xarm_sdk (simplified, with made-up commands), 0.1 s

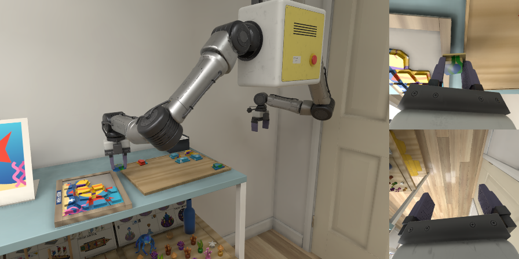R 338 -356 940, 0 0 -100, 0 -100 0, 94. L 375 512 926, -1 0 -100, -34 -94 1, 36. Base. Camera -565 892 1287, 75 -62 -23, -64 -77 -2
right.set_servo_cartesian([338.2, -355.8, 940.1, 180.0, 0.0, 0.0])
right.set_gripper_position(850)
left.set_servo_cartesian([374.9, 511.6, 925.9, 179.6, 0.3, -19.8])
left.set_gripper_position(326)
base.move(0.0, 0.0, 0.0)

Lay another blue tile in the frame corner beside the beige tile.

left.set_servo_cartesian([395.3, 557.8, 926.9, 180.2, 0.0, 2.7])
left.set_gripper_position(290)
